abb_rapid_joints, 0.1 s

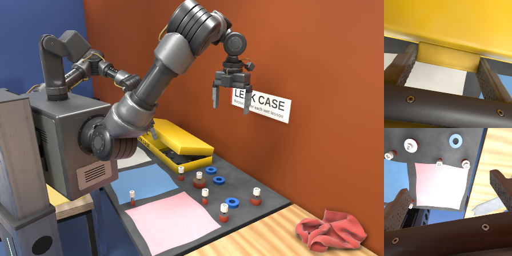R joints -15 147 27 97 -81 53 123, 433 -422 1180, 0 0 -100, 0 -100 0, 110. L joints 116 17 -117 111 -58 -1 163, 547 106 913, 30 -10 -95, -33 -94 0, 80. Torso joints 641. Base. Camera -350 -877 1427, 74 59 -34, 63 -78 1
T_ROB_R: MoveAbsJ [-15.1,146.7,26.7,97.0,-81.1,53.3,123.3], vmax, fine, tool0;
T_ROB_R: g_MoveTo 110.0;
T_ROB_L: MoveAbsJ [115.7,17.3,-116.9,110.6,-58.4,-1.0,162.6], vmax, fine, tool0;
T_ROB_L: g_MoveTo 79.9;
Set_torso [640.7];
Set_base [0.0,0.0,0.0];

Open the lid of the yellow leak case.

T_ROB_R: MoveAbsJ [-15.2,146.7,26.7,97.0,-81.1,53.3,123.4], vmax, fine, tool0;
T_ROB_L: MoveAbsJ [118.7,18.5,-116.0,111.7,-57.7,-2.9,162.8], vmax, fine, tool0;
T_ROB_L: g_MoveTo 73.8;
